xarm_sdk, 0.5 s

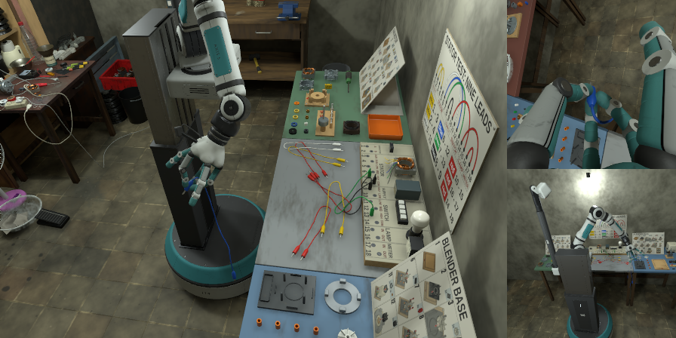R 181 -533 308, -51 -44 -74, 57 48 -67, 7, tips 0 -10 145, 90 -29 145, 8 9 144, -8 10 145, -89 -29 145. Base. Camera 557 -1238 1017, -19 73 -66, 98 20 -7
arm.set_servo_cartesian([180.5, -532.9, 308.4, -138.0, 0.2, 130.6])
arm.set_gripper_position(37)
arm.move_thumb(0.0, -10.3, 144.5)
arm.move_index(89.6, -29.4, 145.0)
arm.move_middle(7.6, 8.9, 144.1)
arm.move_ring(-7.6, 9.6, 144.9)
arm.move_little(-89.4, -29.1, 145.4)
base.move(0.0, 0.0, 0.0)

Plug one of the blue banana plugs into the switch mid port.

arm.set_servo_cartesian([181.3, -529.9, 317.1, -139.0, 0.5, 130.6])
arm.set_gripper_position(0)
arm.move_thumb(-3.0, 8.3, 131.1)
arm.move_index(89.3, -29.4, 145.2)
arm.move_middle(-5.4, -3.4, 132.9)
arm.move_ring(8.4, -8.5, 128.7)
arm.move_little(-89.3, -29.0, 145.4)
base.move(0.1, 0.1, 0.0)
